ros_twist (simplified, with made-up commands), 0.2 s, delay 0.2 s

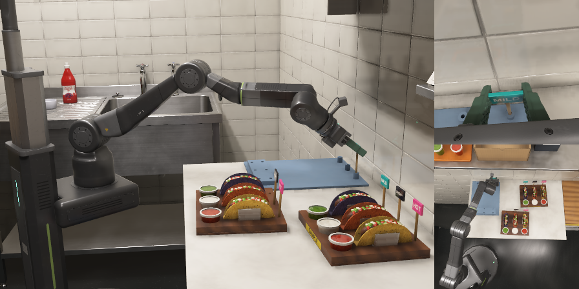R 606 -729 101, 65 -45 -62, -57 -82 0, 40. Base. Camera -702 -1663 561, 60 75 -27, 78 -63 -2

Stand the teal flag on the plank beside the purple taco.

twist: {linear: {x: -0.007, y: -0.001, z: 0.000}, angular: {x: 0.00, y: 0.00, z: 0.00}}
gripper: {position: 0.030}
cmd_vel: {linear: {x: 0.000, y: 0.000}, angular: {z: 0.00}}
